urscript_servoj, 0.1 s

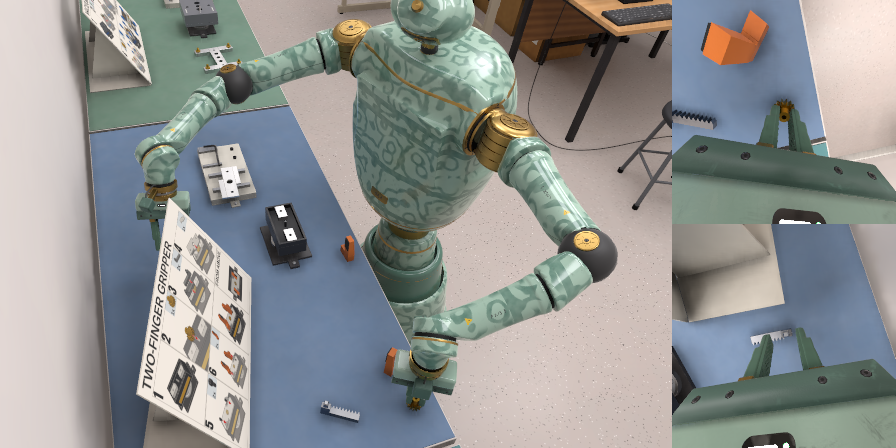R joints 83 25 -80 55 -115 80 -54, 656 -168 69, 19 30 -94, 85 -53 0, 33. L joints 105 69 -121 94 112 -78 86, 453 443 35, 0 2 -100, -63 78 1, 14. Torso joints 330. Base. Camera 958 706 1040, -48 -51 -71, -77 63 7
servoj([1.4501, 0.4316, -1.3980, 0.9546, -2.0046, 1.3966, -0.9452]) # right
rq_move(178) # right
servoj([1.8281, 1.1993, -2.1166, 1.6492, 1.9553, -1.3616, 1.5029]) # left
rq_move(223) # left
set_torso([0.330])
set_base([0.000, 0.000, 0.0000])

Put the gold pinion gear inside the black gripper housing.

servoj([1.8860, 1.2184, -2.0968, 1.6730, 2.0178, -1.4536, 1.5202]) # left
rq_move(255) # left
set_base([0.000, 0.000, 0.0002])
